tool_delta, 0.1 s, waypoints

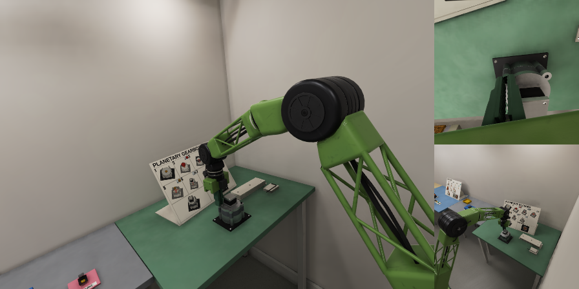R -45 479 780, 0 100 0, 64 0 77, 6. Camera 548, -3 26 97, 99 11 0

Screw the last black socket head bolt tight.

R500499499500500499494
